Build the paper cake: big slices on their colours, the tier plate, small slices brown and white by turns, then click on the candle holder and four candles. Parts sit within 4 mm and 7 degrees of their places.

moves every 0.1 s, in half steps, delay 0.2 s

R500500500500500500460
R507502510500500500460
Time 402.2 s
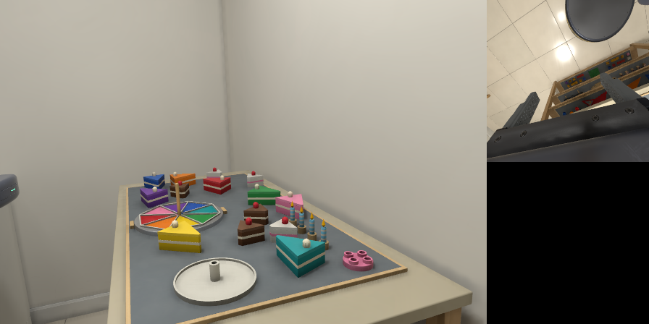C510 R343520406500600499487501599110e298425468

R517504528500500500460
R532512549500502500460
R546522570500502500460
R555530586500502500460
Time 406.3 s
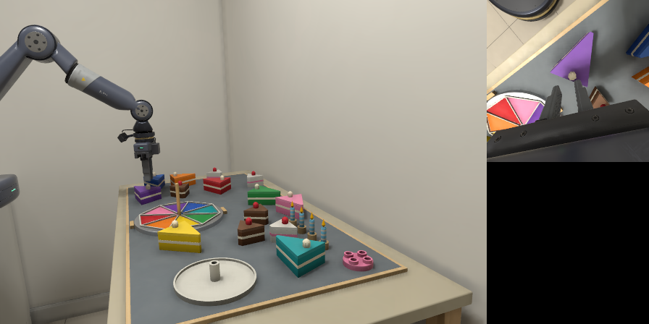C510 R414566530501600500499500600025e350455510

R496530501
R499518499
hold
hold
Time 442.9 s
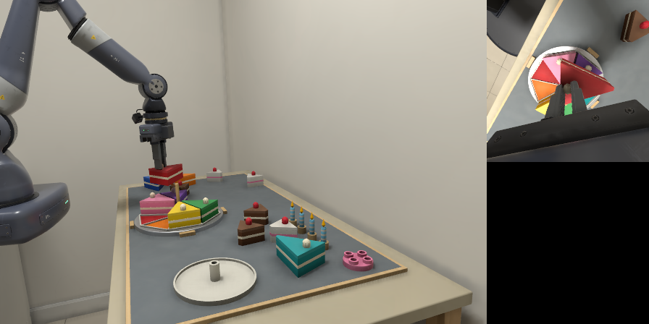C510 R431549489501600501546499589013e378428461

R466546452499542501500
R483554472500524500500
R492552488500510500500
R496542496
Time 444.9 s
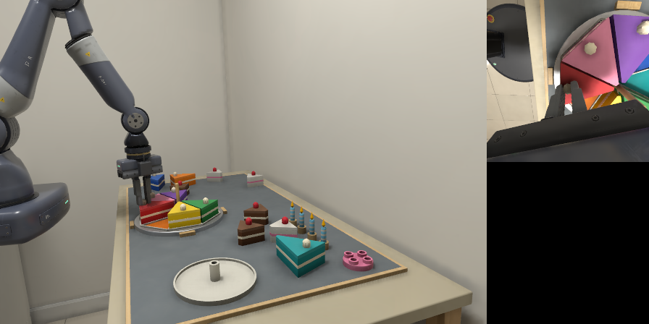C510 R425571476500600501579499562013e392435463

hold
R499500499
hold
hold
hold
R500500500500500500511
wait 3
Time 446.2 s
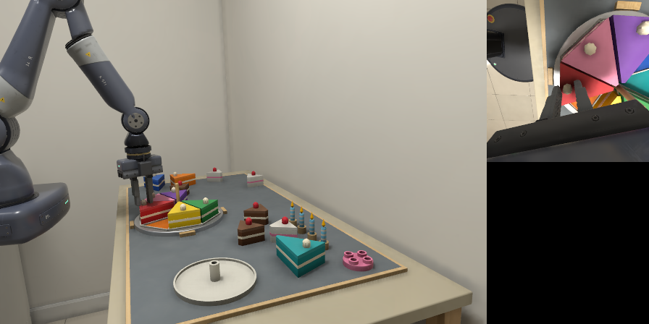C510 R425570476500600501579499562024e392435463

R499466558
R501478586500498500500
R502488608500498500500
R503494623500496500500
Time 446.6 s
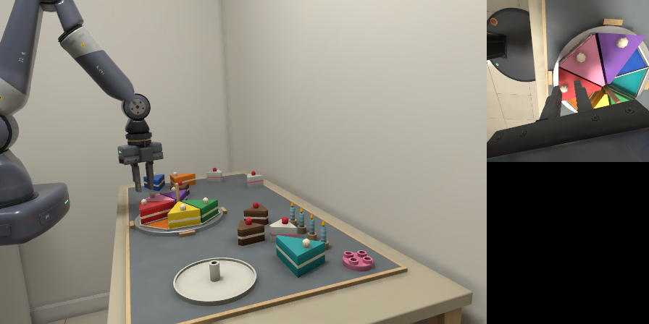C510 R425561483501600500578499562024e384431464

R501498633
R501502636501496501500
R501504633
R502506635503496500500
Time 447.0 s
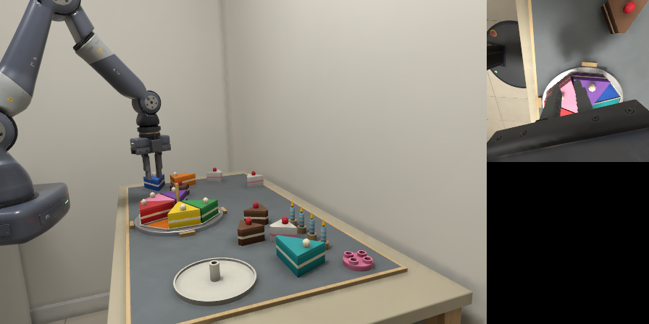C510 R426560510501600500577500564024e385435477

R501506636
R502508635500498500500
R502510632500496500500
R502512626
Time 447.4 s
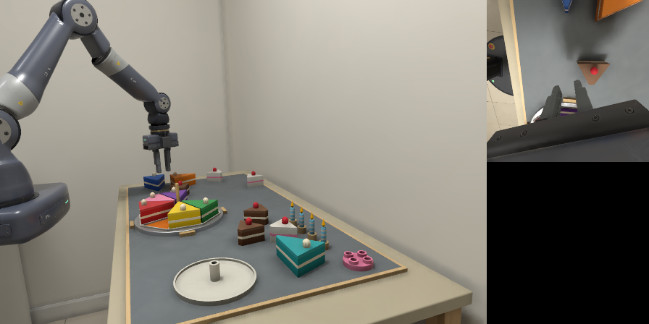C510 R426561544500600500575500566024e387448497

R500514612503498500500
R501518598503498500500
R502524569503498500500
R501534540
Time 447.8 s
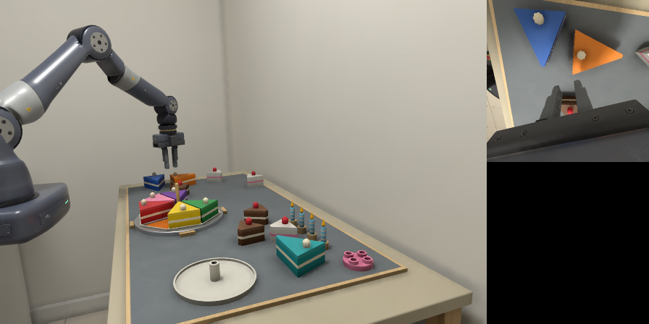C510 R427564570500600500574500568024e388463511

R501536518
R500534506
R500524500
hold
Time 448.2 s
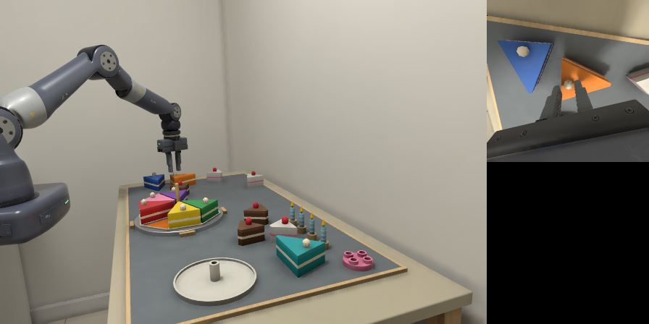C510 R427571579500600500573500568024e389470515

hold
hold
hold
hold
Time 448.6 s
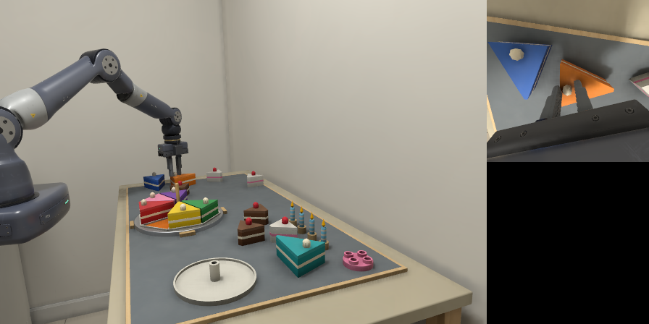C510 R427574579500600501573500568024e389472516

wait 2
R500496497500500500495
hold
R499498499500500500495
hold
R497498497500500500495
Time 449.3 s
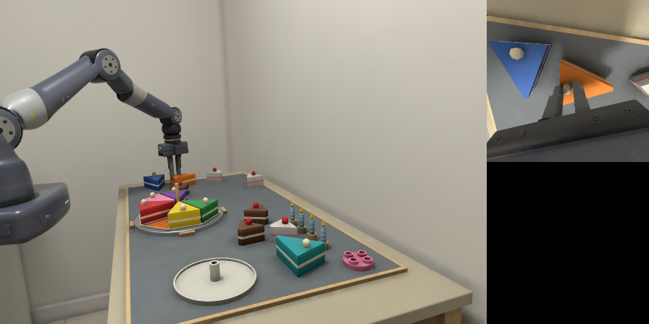C510 R427574579500600500573500568015e390472516

hold
R500498497
hold
R500490497500500500496
R497474497500498500505
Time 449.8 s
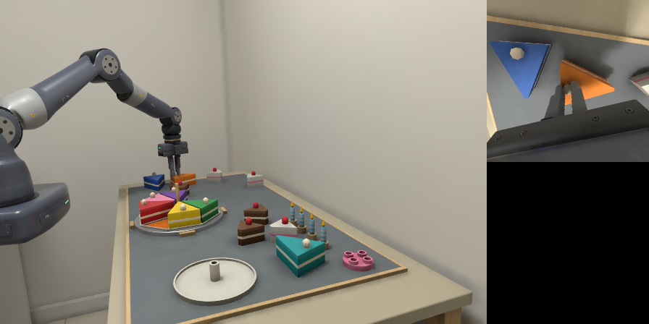C510 R427574579500600500573500568014e389472516

R498458480500496500500
R500448450500492500500
R500444418500488500500
R494446391500482500500
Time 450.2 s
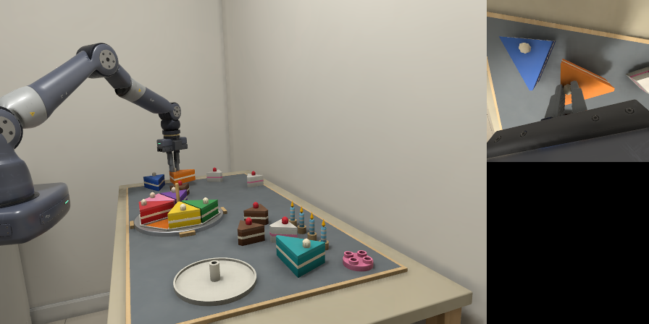C510 R427566574500600500571500570014e388464512

R489454376500480500500
R484460368500478500500
R479468366499478501500
R478474365497478500500
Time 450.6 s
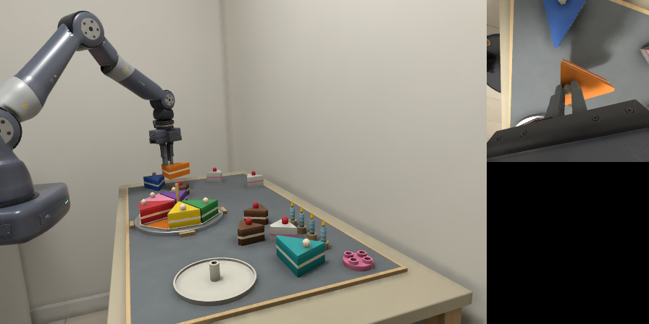C510 R426557552500600501562499579014e386449499

R480480363497478500500
R481482362500478500500
R487486362500478500500
R494488361497478500500
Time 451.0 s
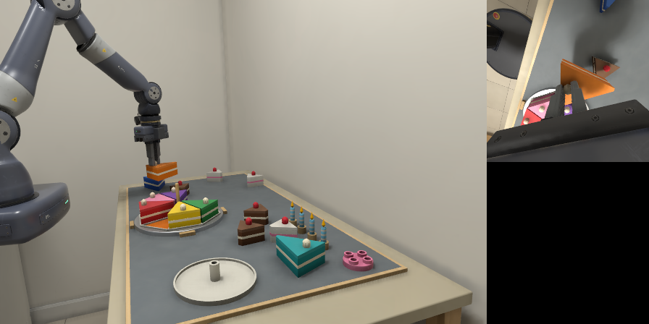C510 R421552523500600501548500588014e380435481

R505490361497478500500
R516492362500476500500
R529496364500476500500
R543502367497478500500
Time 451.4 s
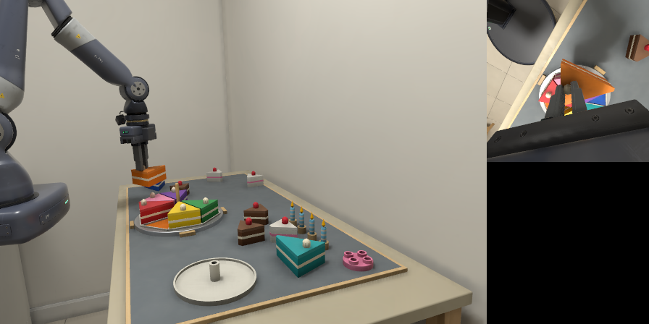C510 R421550489500600501530499595014e374426461

R551512382497480500500
R553526404497484500500
R544542432499490499500
R530556459499494499500
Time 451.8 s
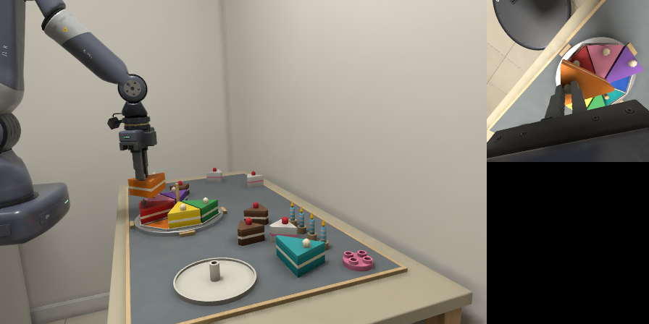C510 R429551466499600501517499599014e377426454

R516558479499496499500
R507548493
R501530499
R500512500
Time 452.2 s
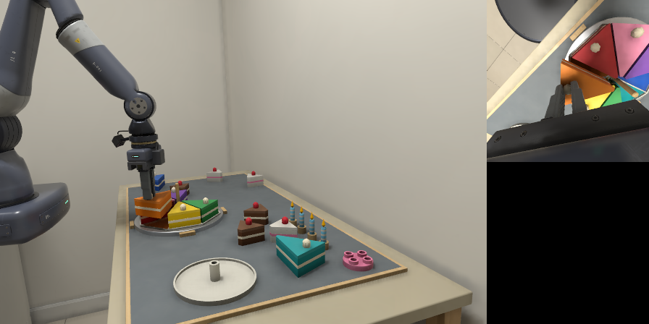C510 R435563458500600500512500599014e389432452

hold
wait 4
R500500500
hold
hold
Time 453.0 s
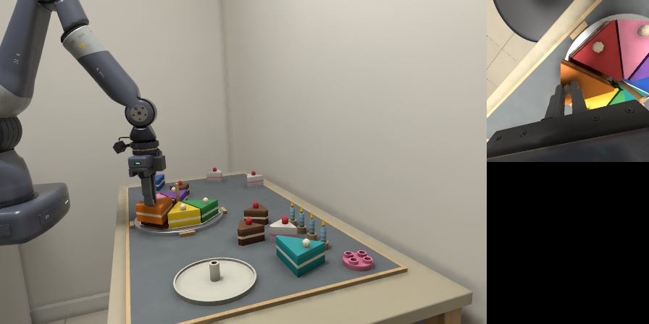C510 R435566459500600500513500599014e393434453

hold
R504506510
R509512522
R509514519
R505512509
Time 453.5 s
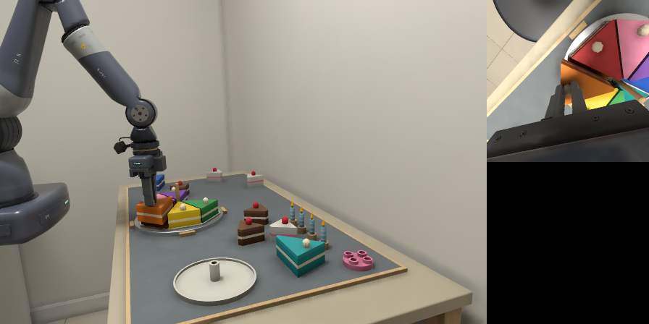C510 R435566459500600500513500599014e394434453

R500512503
R497510500
R499510499
R499508499
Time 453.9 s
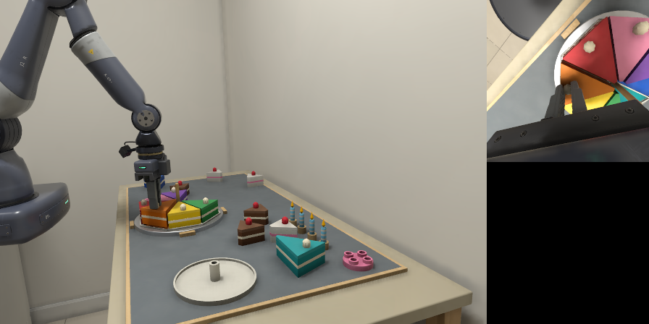C510 R437570462500600500513500599014e397437455

hold
R499500499
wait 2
R499500499500500500511
hold
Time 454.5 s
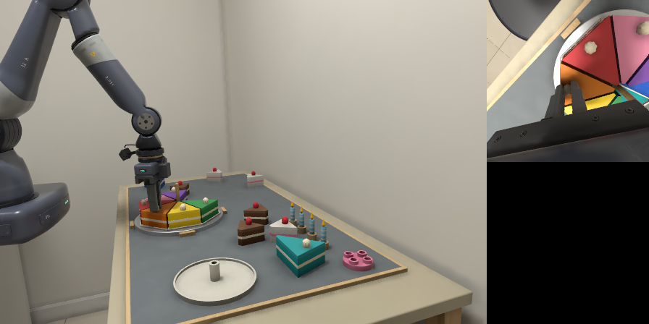C510 R437571462500600500513500599014e398437455

hold
hold
R500486500
R501464499
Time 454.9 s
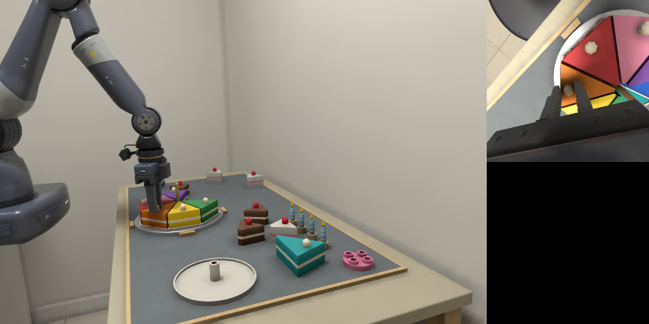C510 R437571462500600500513500599025e398437455

R516446488501500499500
R542438469502500496500
R573448452499500493500
R599466436497502491500
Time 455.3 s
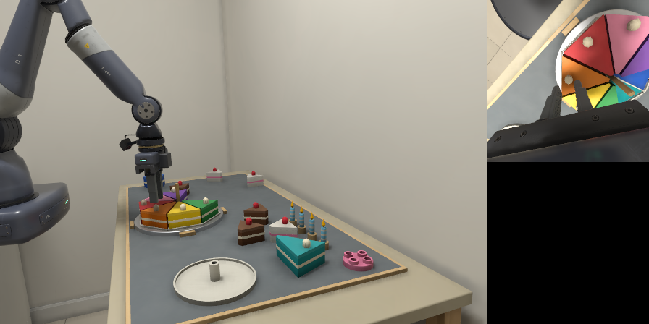C510 R440563460501600500513500599025e393434454

R612482426498502489500
R618490421498502489500
R616494422498502489500
R616498422498502489500
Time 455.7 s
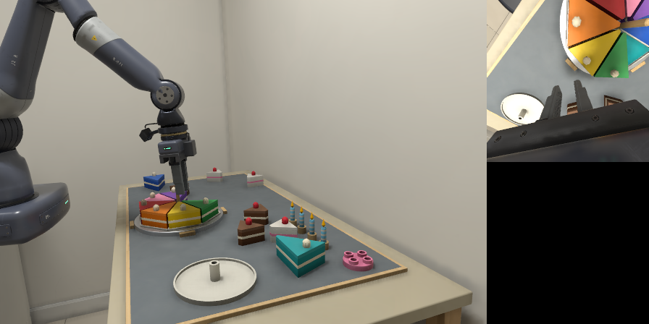C510 R461556446508600499514500599025e396435447

R616498422499502487500
R616500422498502486500
R619502422496502487500
R617506424496502487500
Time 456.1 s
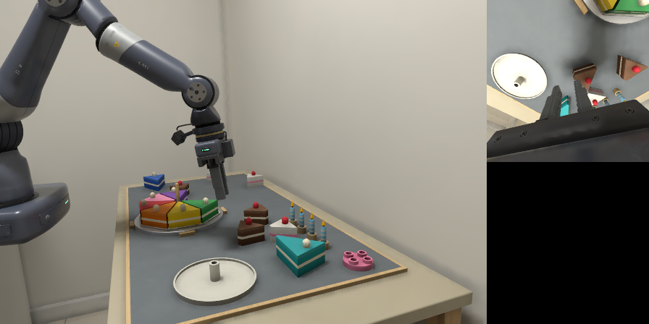C510 R490555426517598498515500599025e412448437

R614516426499502487500
R610532428499504487500
R596550438498502489500
R572562455497500491500
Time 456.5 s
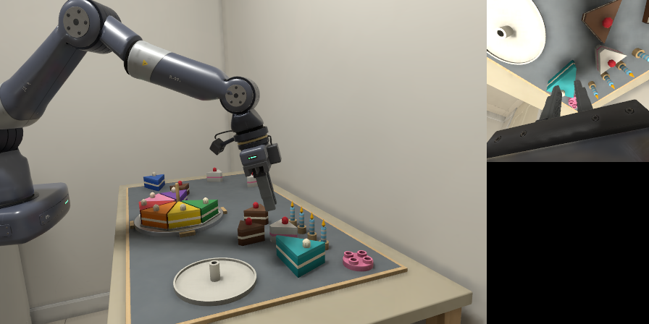C510 R515559410525597496517500598025e425468429

R545562472499500493500
R517550489
R503532500
hold
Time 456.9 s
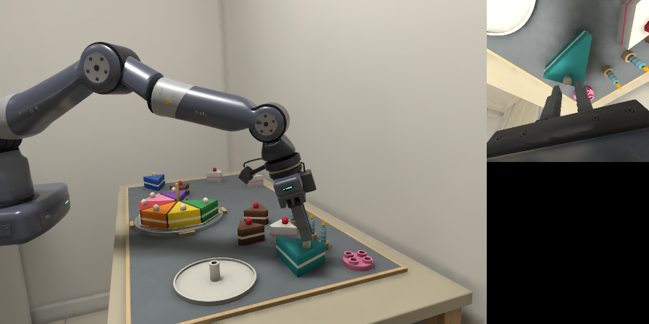C510 R526572402529596495518500598025e432485425

R497502503
hold
hold
hold
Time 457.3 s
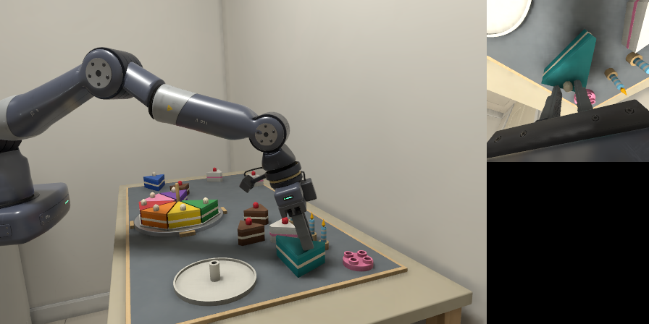C510 R526573403529595495518500598025e432486425

hold
R499498501
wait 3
R499498501500502500495
hold
R497498500500500500495
R497498500500498500495
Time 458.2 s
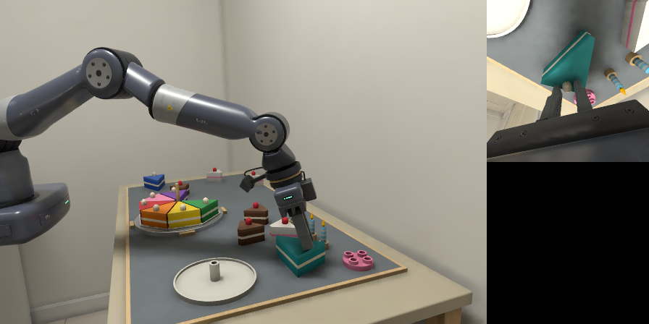C510 R526573403529596495518500598020e432486425

hold
R499498501500500500495
hold
R499498499500500500496
